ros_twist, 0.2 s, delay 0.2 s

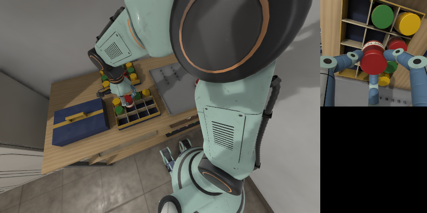R 386 228 957, -1 0 -100, 96 -27 -1, 40, tips 0 -28 146, 24 13 146, -24 15 146. Base. Camera 37 185 1433, 44 -19 -88, -39 -92 0

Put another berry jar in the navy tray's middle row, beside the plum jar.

twist: {linear: {x: -0.001, y: 0.002, z: -0.001}, angular: {x: 0.00, y: 0.00, z: 0.00}}
gripper: {position: 0.025}
thumb: {thumb_x: 0.000, thumb_y: 0.000, thumb_z: 0.000}
index: {index_x: 0.000, index_y: 0.000, index_z: 0.000}
middle: {middle_x: 0.000, middle_y: 0.000, middle_z: 0.000}
cmd_vel: {linear: {x: 0.000, y: 0.000}, angular: {z: 0.00}}
